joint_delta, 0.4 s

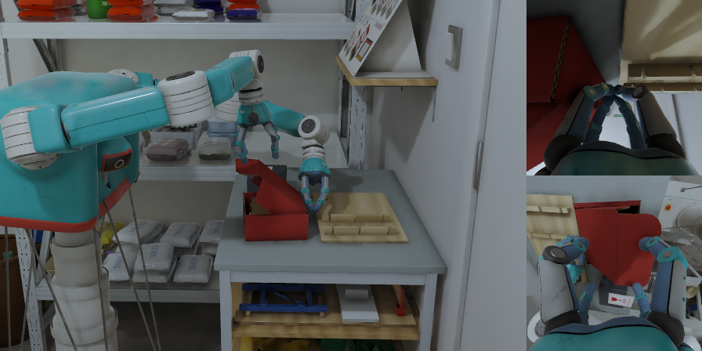R joints 107 19 -72 76 95 -91 -63, 468 50 200, 14 2 -99, -78 61 -10, 89, tips 0 -52 123, 51 0 124, 0 51 123, -52 0 123. L joints 78 36 -71 58 119 -59 -107, 606 82 51, 4 -65 -76, 67 58 -46, 1, tips 0 7 123, 8 0 123, 0 -7 123, -7 0 123. Torso joints 352. Base. Camera 620 -1367 608, -9 95 -31, 100 10 0

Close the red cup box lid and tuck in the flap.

R473509483561482527528501t500500500i500500500m500500500r499500500 L499499500499500501499499t500497498i496500498m500505497r504500498 T501 B500500500
